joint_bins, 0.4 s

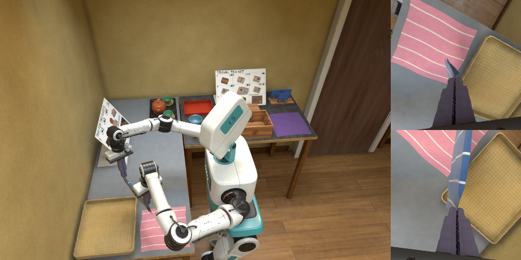R joints 103 14 -80 52 -81 104 -83, 574 -94 1060, -2 14 -99, 83 56 6, 2. L joints 108 31 -82 100 -77 97 17, 449 92 1059, 13 -8 -99, 82 58 6, 2. Torso joints 325. Base. Camera 310 938 2227, -8 -75 -65, -99 11 0

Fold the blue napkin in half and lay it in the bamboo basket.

114 158 127 182 95 57 196 5 119 129 110 112 62 101 59 0 128 128 128 128
